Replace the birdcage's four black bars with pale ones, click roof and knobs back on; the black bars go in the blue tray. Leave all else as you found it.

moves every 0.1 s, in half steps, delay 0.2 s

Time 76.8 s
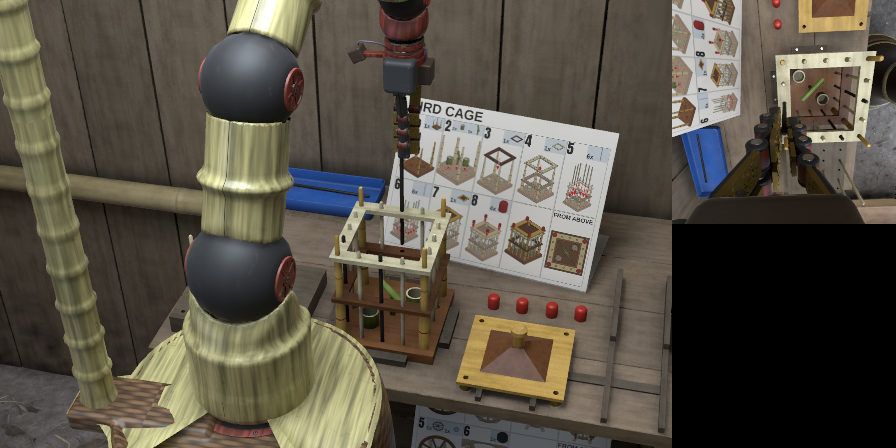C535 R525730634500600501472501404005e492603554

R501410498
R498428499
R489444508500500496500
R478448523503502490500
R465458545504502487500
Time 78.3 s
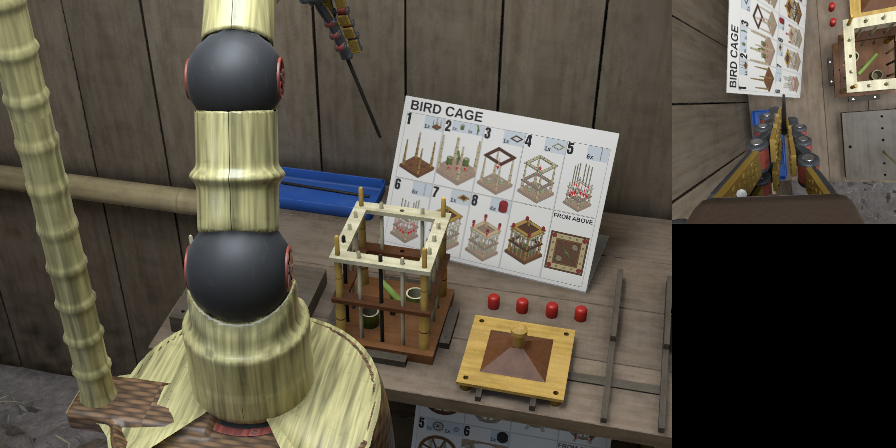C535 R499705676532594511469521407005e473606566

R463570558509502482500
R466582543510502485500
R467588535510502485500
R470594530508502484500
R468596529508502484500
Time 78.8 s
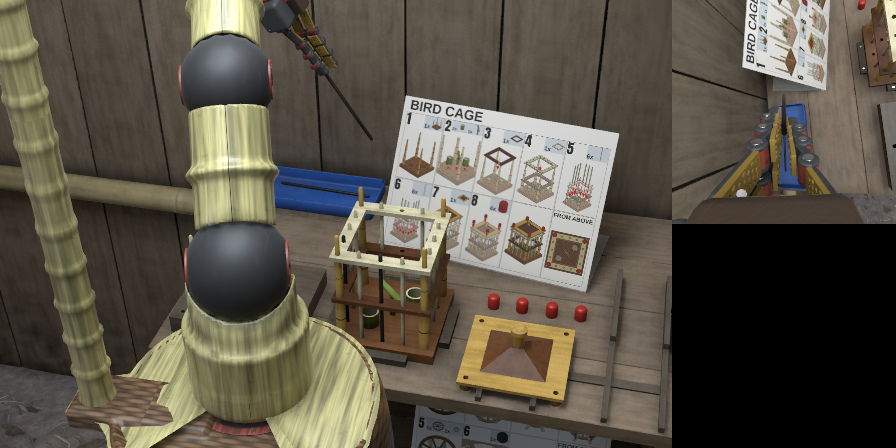C535 R488724693547587515469532410005e463623582

R468598529508502484500
R471598528508502484500
R473596527508502484500
R477592524510502485500
R482574518508502488500
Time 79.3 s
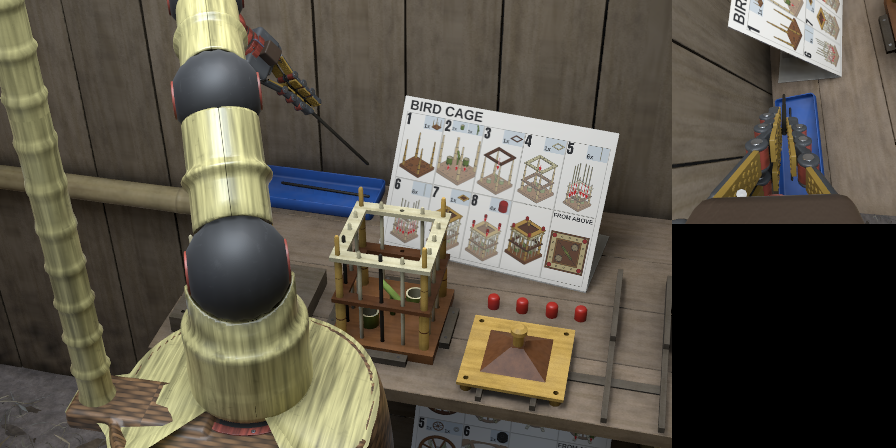C535 R479750702560578518472541413005e453645594

R488552512504500491500
R496524505
hold
hold
R503496495
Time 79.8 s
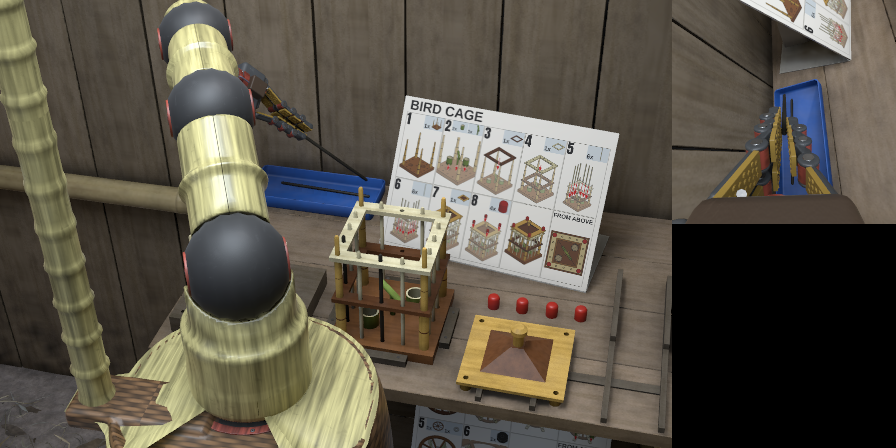C535 R475765707566572520475547415005e447665600

hold
hold
R502498496
hold
hold
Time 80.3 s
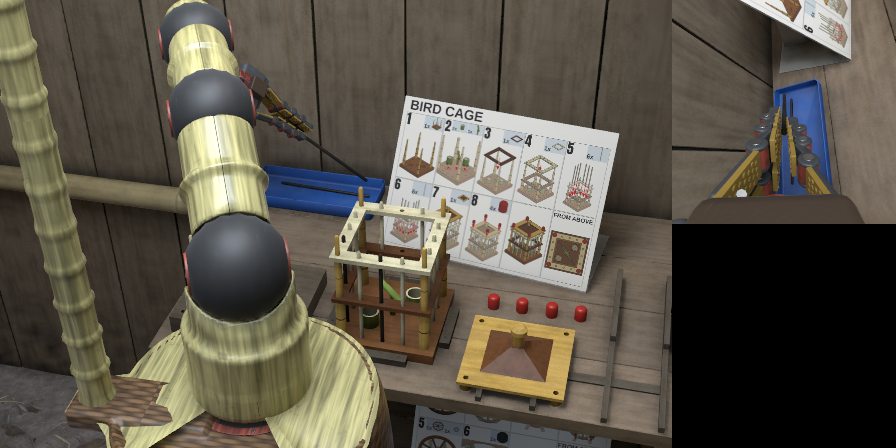C535 R475765706566572520475547415005e447665600

hold
R502516496
R502536496502502501500
R501550498
R497548501502498501500
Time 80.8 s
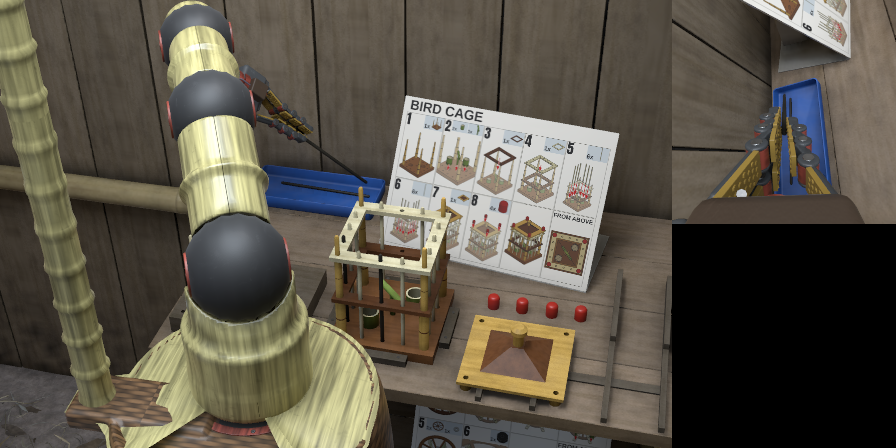C535 R475768706566573520474546415005e447666600

R488540507503494508500
R476530517506492516500
R471530524507488521500
R469540527508486524500
R469544532507486526500
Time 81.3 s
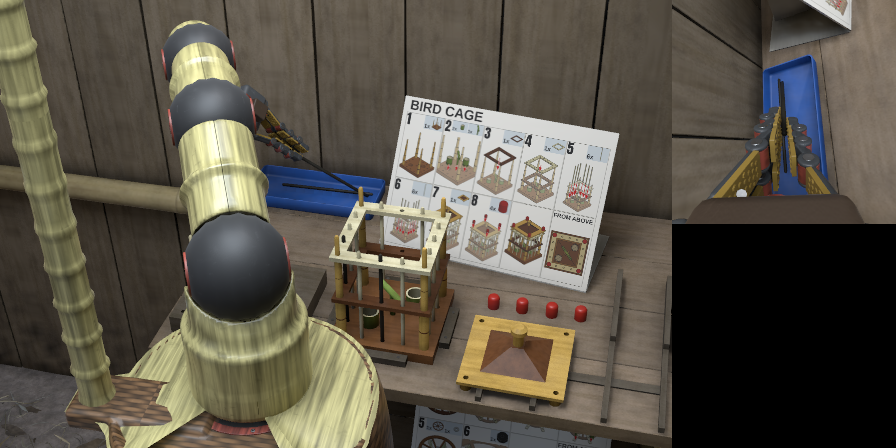C535 R471780710560576524474547416006e447674602

R473548533507486526500
R479550534507486526500
R484552532509486527500
R489550532509486527500
R493550528508486524500e531554515
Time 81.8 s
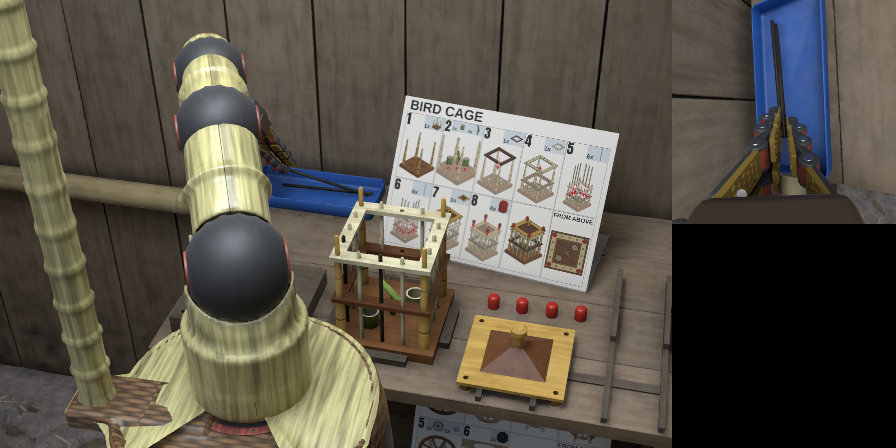C535 R463793719539585535474547416006e450680604

R499544524507488521500e528550516
R501536521506490519500
R502530514506492516500
R502522510505494513510
R502510501503496508509
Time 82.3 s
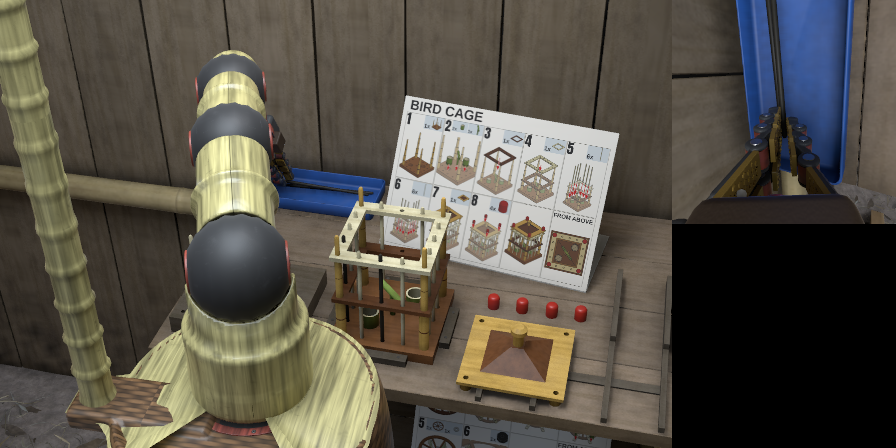C535 R462806727519588543474547415006e457689606

R502500496
hold
hold
hold
hold
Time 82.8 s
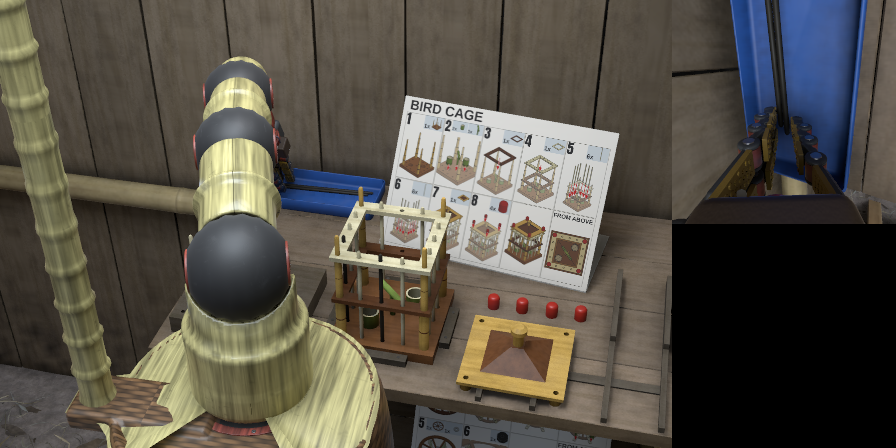C535 R462809728514588545474547415015e459692607

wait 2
R500474496
R501452494500500500509
R501430485499500502500
R500430464494500504500
R498426441490500502500
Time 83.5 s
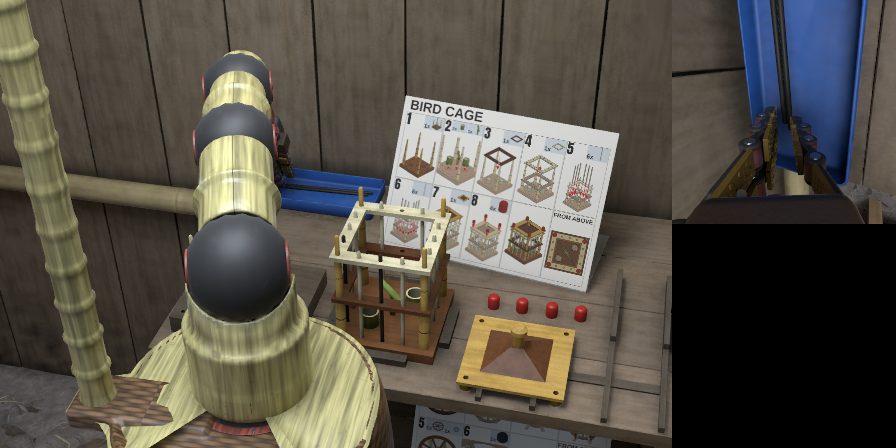C535 R462804729514588545474547416015e459687607

R496430418488500503500
R495436406488500503500
R495444400487500505500
R495450397485500504500
R494452395485500504500
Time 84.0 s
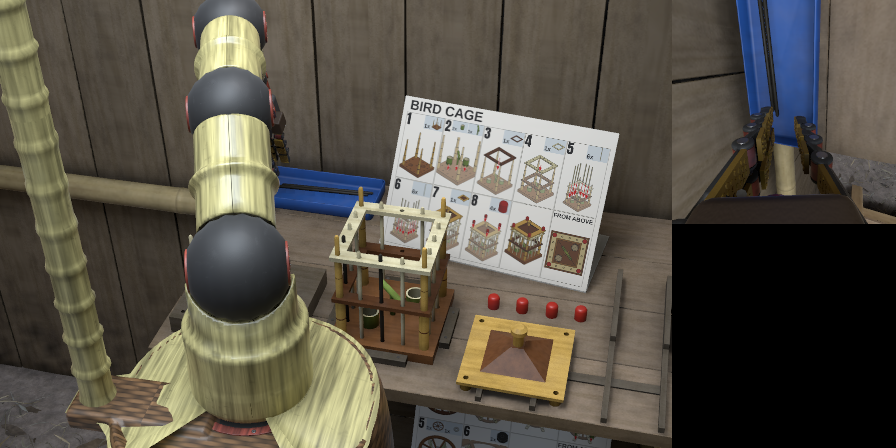C535 R461787712511591539473541413024e460659601

R494454395485500504500
R494454395486500502500
R493452396486500502500
R492454394485500504500
R493454396485500504500
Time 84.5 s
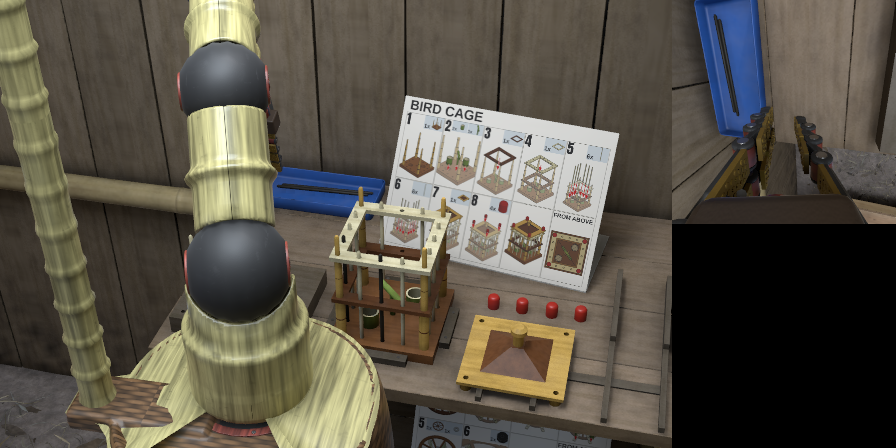C535 R459775685508595529473530409024e460635588

R494454395485500504500
R494454395485500504500
R494454395487500505500
R492456394487500505500
R493460392485500504500
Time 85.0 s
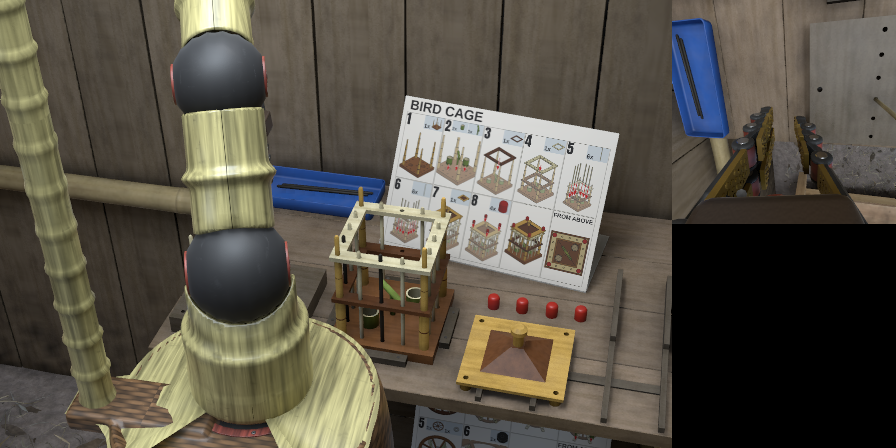C535 R456763658505598519472519406024e460617574

R493468392485500504500
R494478390486500502500
R493490387486500502500
R491496391487500505500
R494500412489500504500
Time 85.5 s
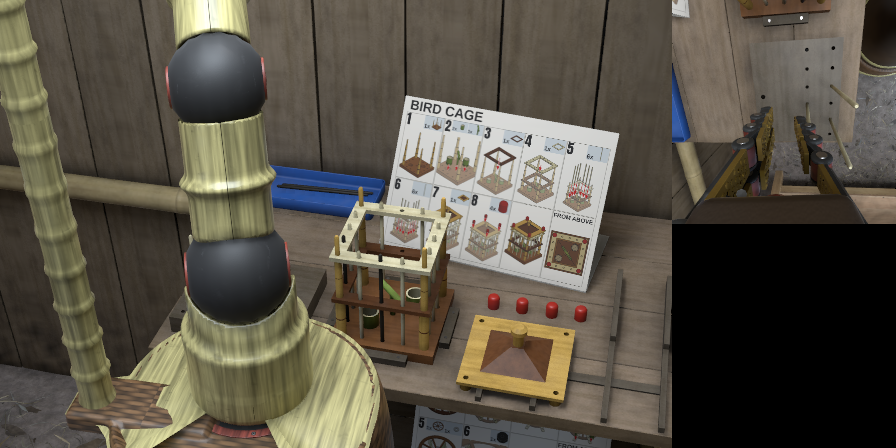C535 R454754630502600509472509405024e460604557

R498500437490500502500
R500500464
hold
hold
hold
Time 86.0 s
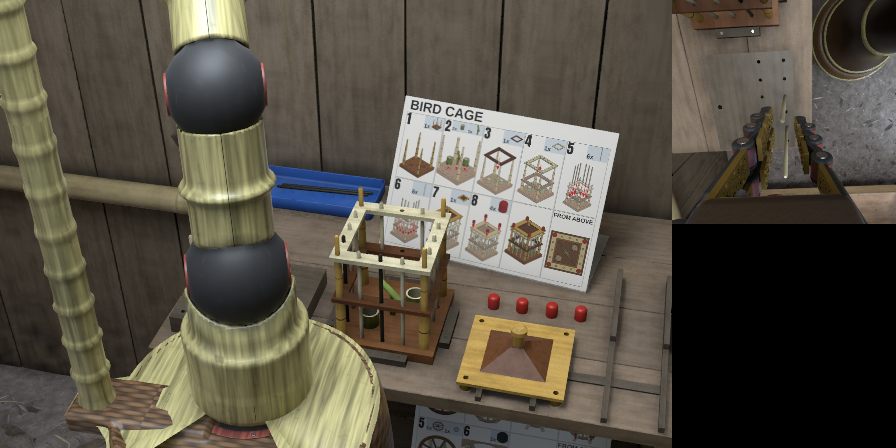C535 R452754610500600501471501404024e460599549

hold
hold
R502496496
R502496496
hold
hold
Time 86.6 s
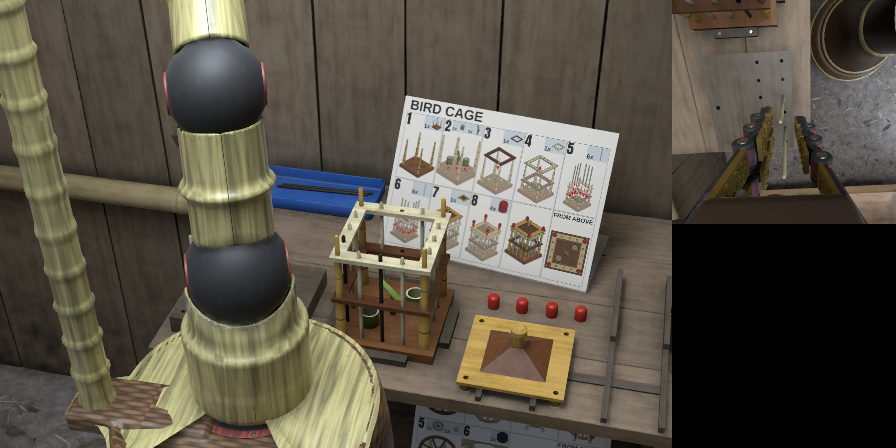C535 R452754610500600500471500404024e460600550

R506510501500498504500
R509524504498498508500
R508530502
R504526502
R501514498
hold
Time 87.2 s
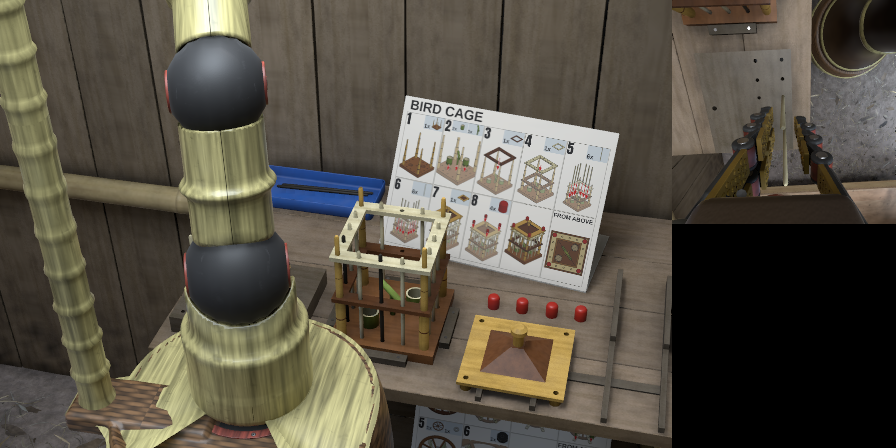C535 R453759611497600499472498404024e462602554

R501496494
R503498495500500500476
hold
hold
hold
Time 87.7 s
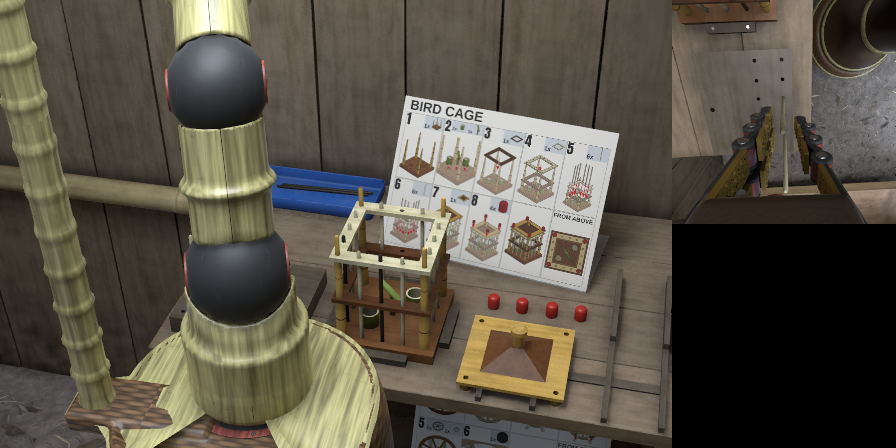C535 R453761610497600499472498404024e461603555

R501496498
hold
hold
hold
hold
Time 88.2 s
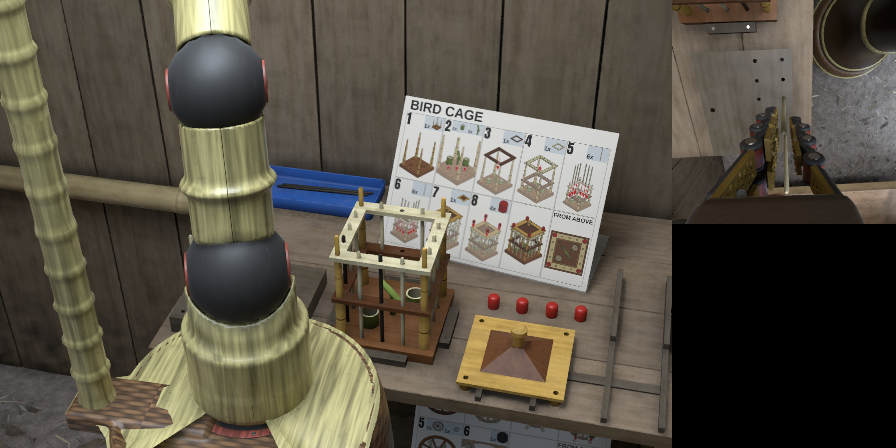C535 R453762611497600499472498404009e461604555

hold
R502494496
R502478496
R504460497
R503442499
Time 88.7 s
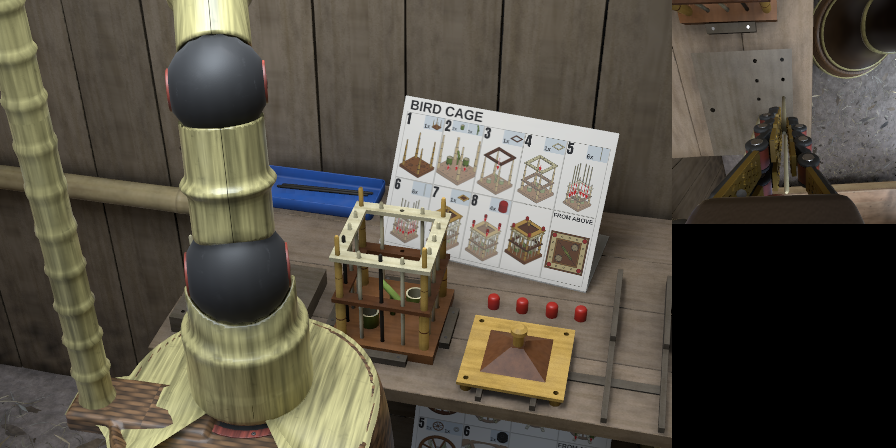C535 R453761611497600499472498404005e462604555

R503430499
R511420501
R522418504
R541416511
R560418518
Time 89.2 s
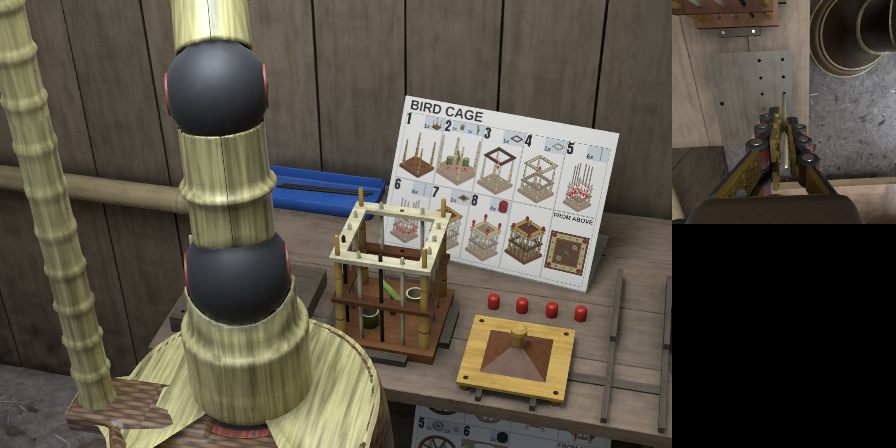C535 R454746611497600499472499404005e463596544

R572420522499500497500
R577422524
R580424523
R582426524501500498500
R583430525
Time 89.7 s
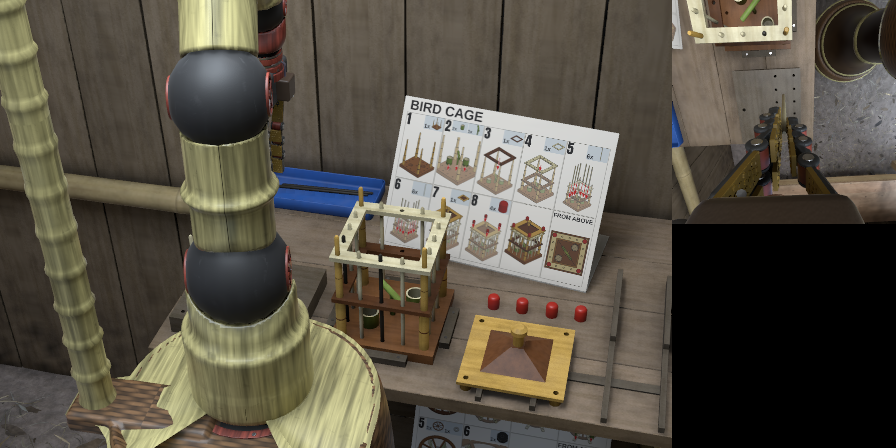C535 R470725616497600499472499404005e469590534

R585434526
R591444527499500497500
R597456530
R600474531
R603488530502500496500
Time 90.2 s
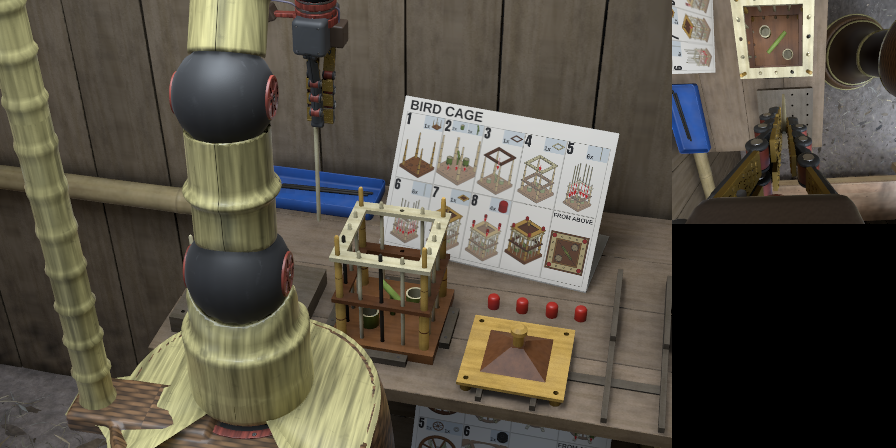C535 R492707623498600500472499404005e475588532

R603498530
R600502529
R583502522
R559502516
R530498508
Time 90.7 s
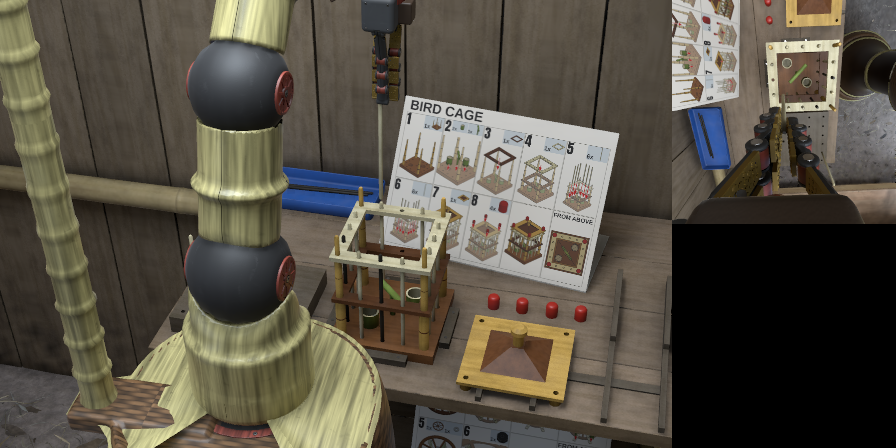C535 R519705631499600500472499404005e485592541

R507498499
hold
R497498496501500498500
hold
R500500500
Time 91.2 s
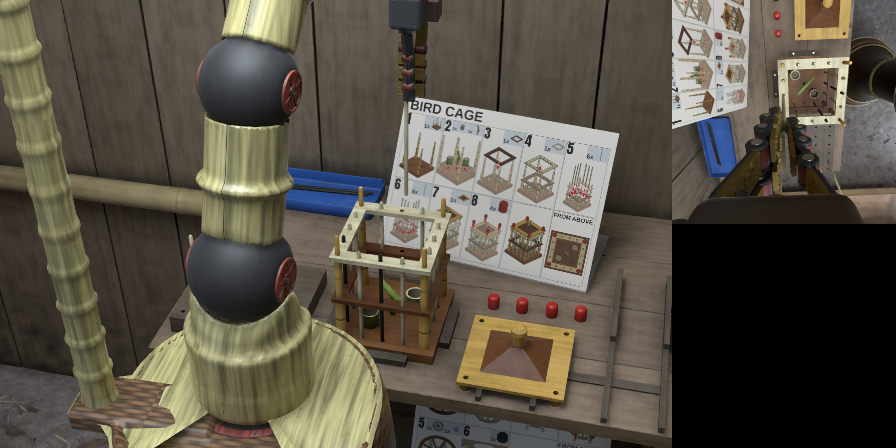C535 R527705633500600500472500404005e489594544

R496510500
R490522502497500501500
R491526500
R494524499
R496520498
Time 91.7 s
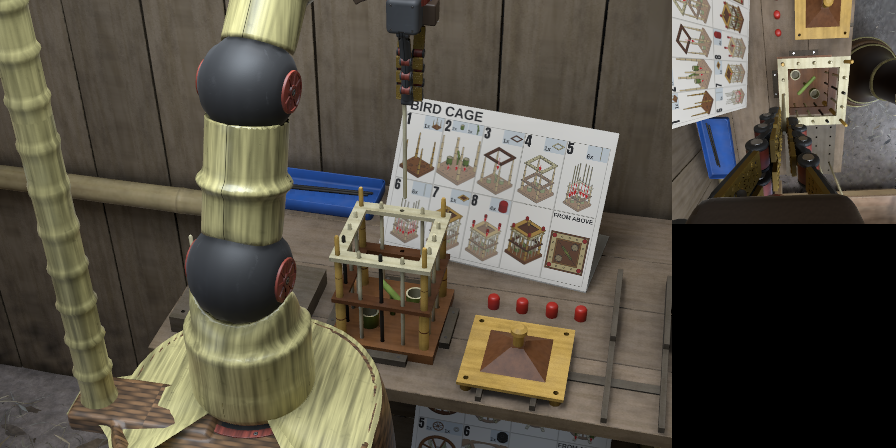C535 R526708634500600499472499404005e489595546

R499516497
R500514496
R500514496
R499508497
hold
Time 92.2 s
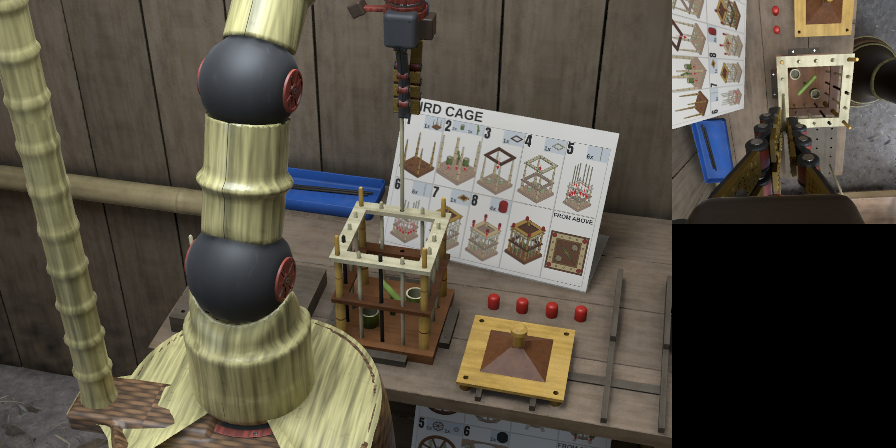C535 R525714634500600499472499404005e489597548

hold
hold
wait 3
R498498499
hold
hold
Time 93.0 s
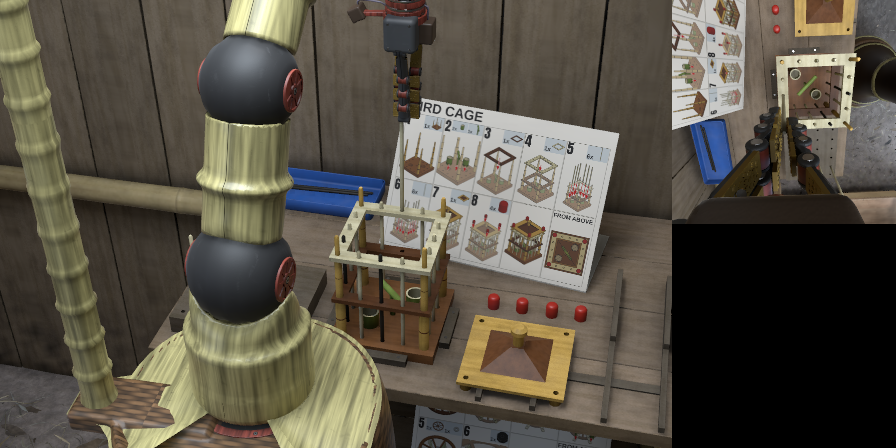C535 R525715634500600499472499404005e490597548

hold
R500518496
R500542496
R501566498
R501578498
R500586496
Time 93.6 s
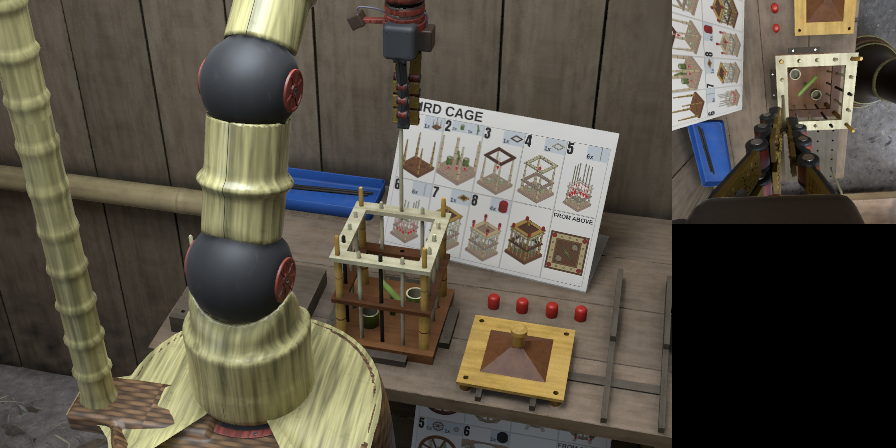C535 R525720634500600499472499404005e490599550

R500584496
R498582495
R497582496
R499580497
R501574498
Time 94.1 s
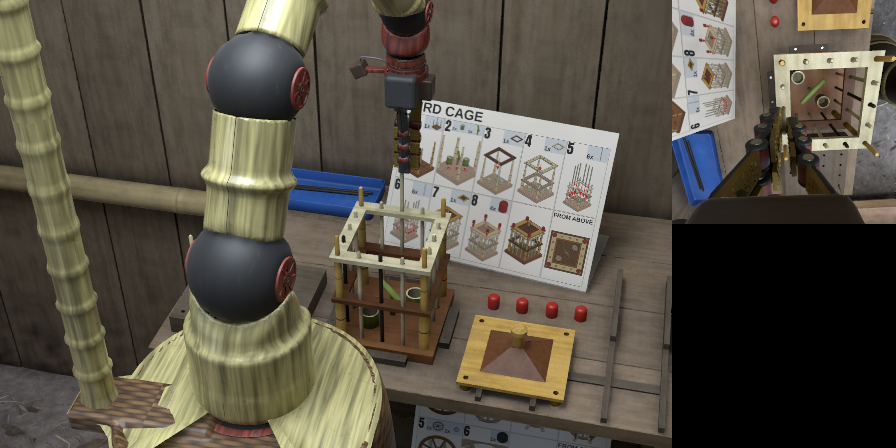C535 R525743634499600498472498404005e494607559

R499556497
R499536497501500498512
R499514497
R499504497
hold
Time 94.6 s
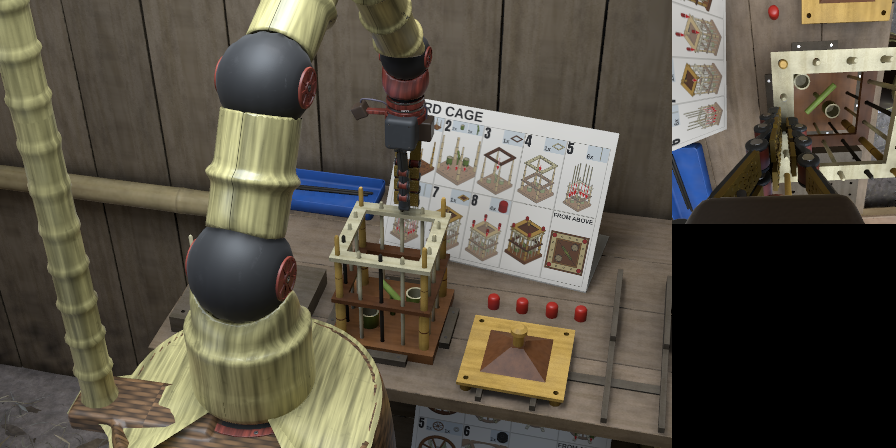C535 R525761635500600498472498404005e497616567

hold
hold
hold
hold
hold
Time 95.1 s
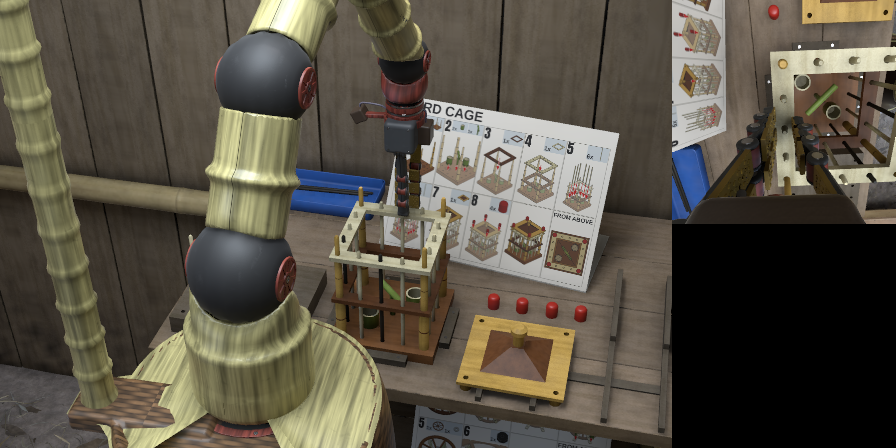C535 R525762635500600499472499404018e497616567

R499480497
R496462494
R482450482
R460450463
R440466446e468460469
R425488435502500501500
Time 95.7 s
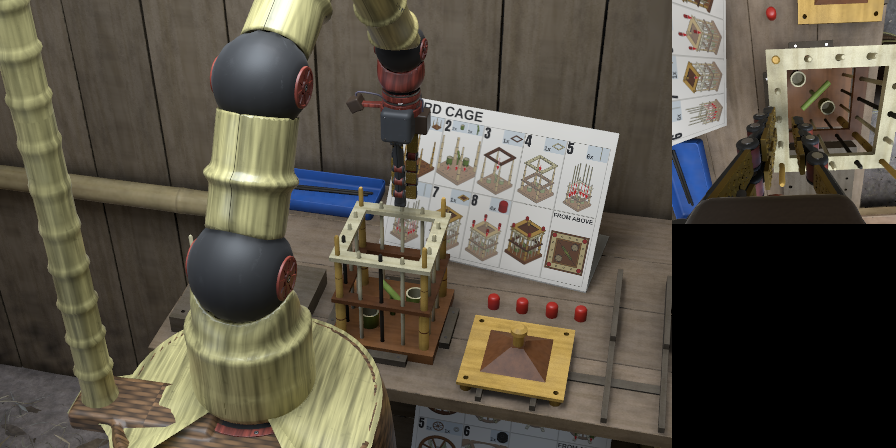C535 R522754632500600499472499404018e495612564

R421508430
R425516435
R441514447
R460510463
R481504480
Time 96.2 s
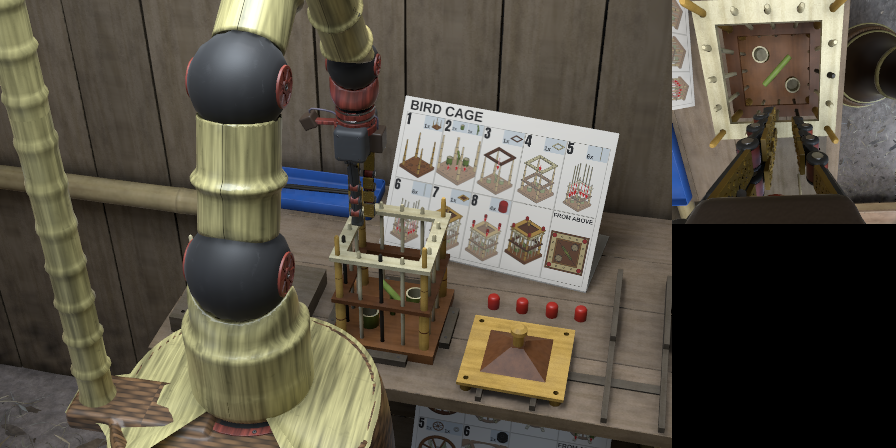C535 R503754616501600500472501404018e485603554

hold
hold
hold
R499510497
R498522499
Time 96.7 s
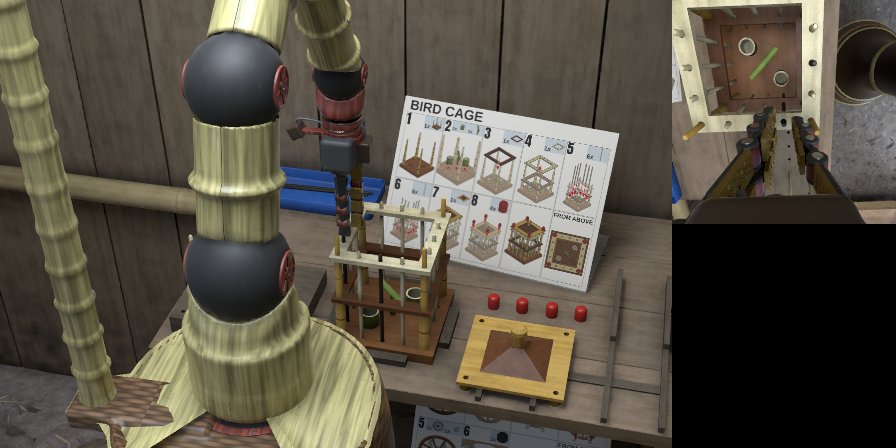C535 R499755613500600500472500404018e483602552

R500528500
R502524501
R502512496
hold
hold
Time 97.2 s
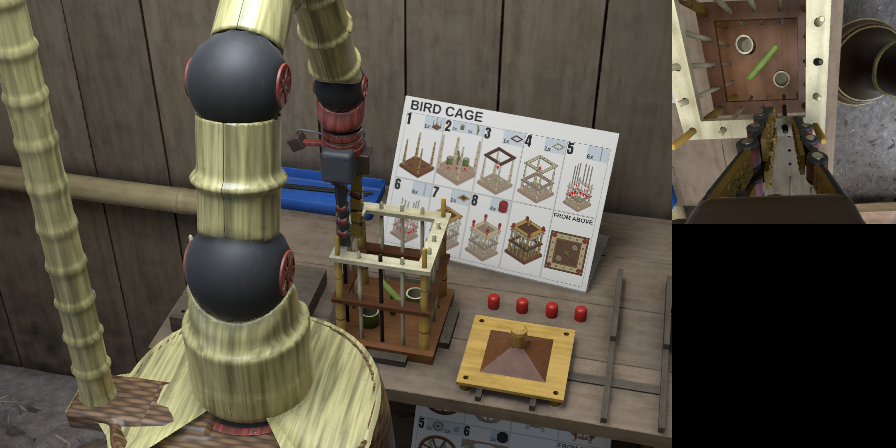C535 R498762613500600499472499404018e484605556

R500498496502500501482
hold
hold
hold
hold
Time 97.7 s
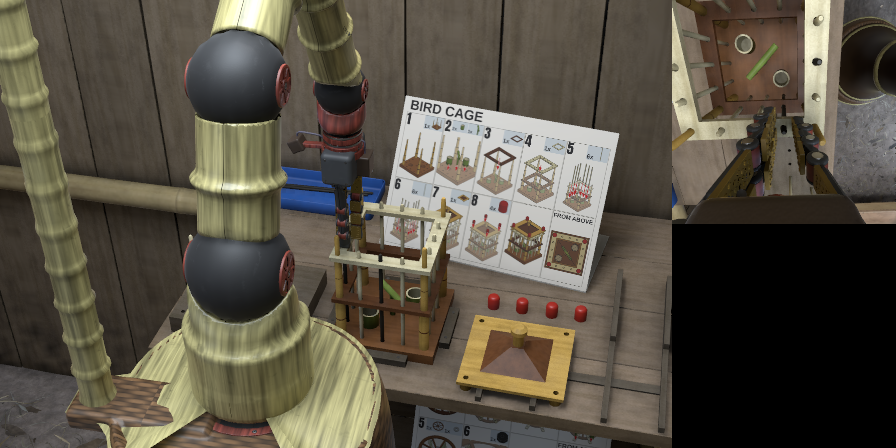C535 R498762613500600500472500404017e484605556

R501496498
hold
hold
R502494496
R502482496
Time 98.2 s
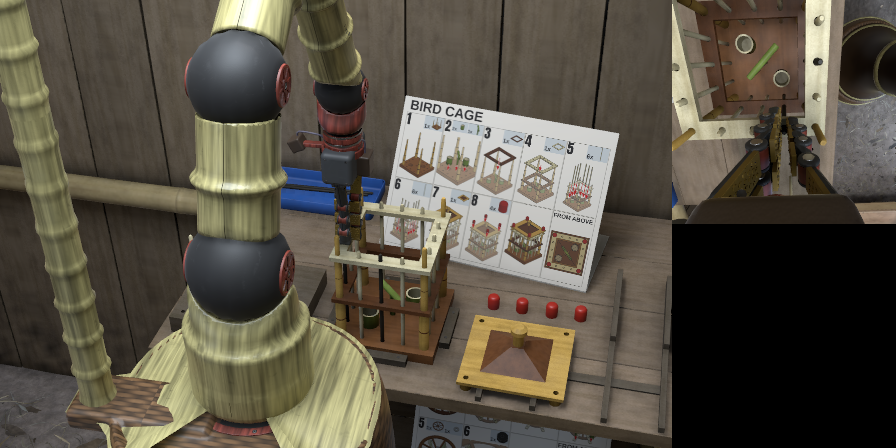C535 R498762613500600500472500404006e484605556

R501464498
R501438498
R501416498
R501400498
R501394498
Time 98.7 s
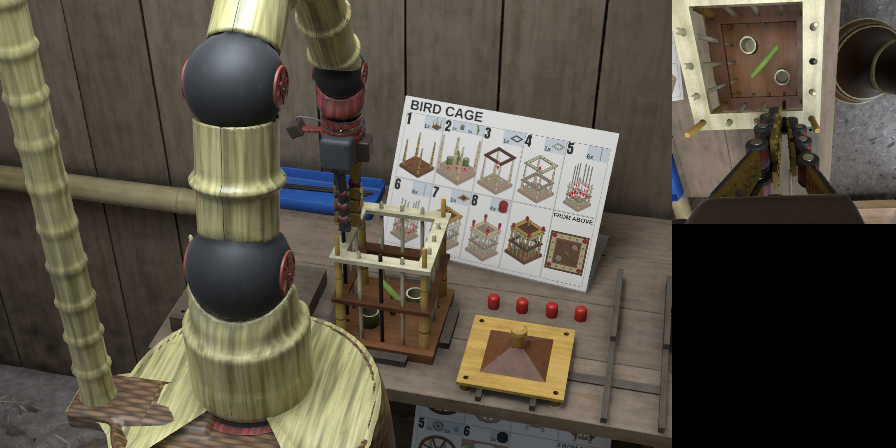C535 R498752613500600501472501404005e483601551

R501390498
R503390499
R503390499
R503392499
R503400499
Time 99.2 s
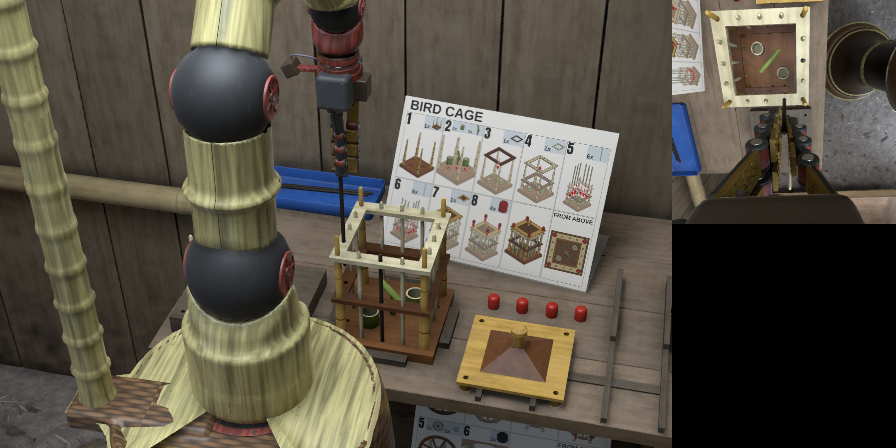C535 R498724613500600501472501404005e478590534

R500410500498500499500
R496428509500502496500
R489442522502502492500
R483458549503504488500
R478470576506504483500
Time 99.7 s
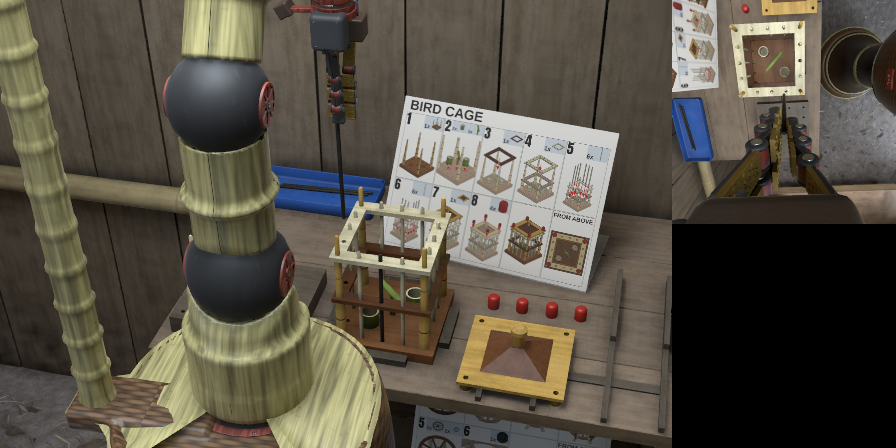C535 R498701614502600501471502404005e475584523

R479492594507504481500
R477508602509504482500
R477526598511504481500
R478536591511504481500
R478548583511504481500
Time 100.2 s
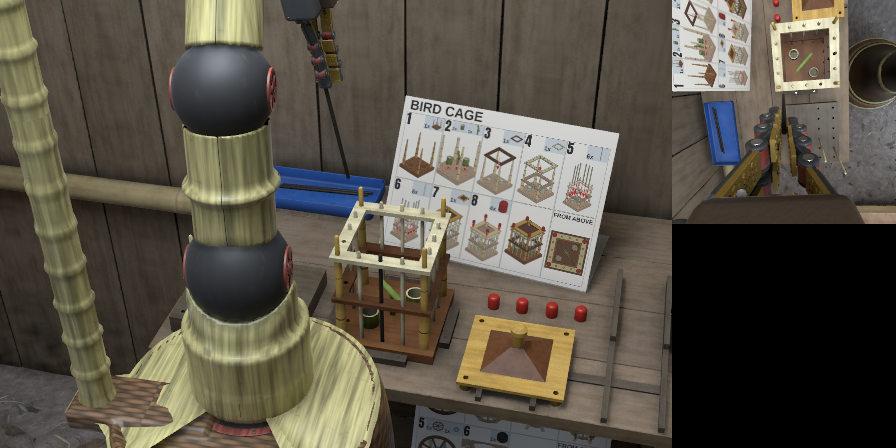C535 R492698637518598505469511406005e472588535

R479558579511502481500
R480570573509502482500
R479574570511502483500
R480576568511504483500
R481576566511504483500
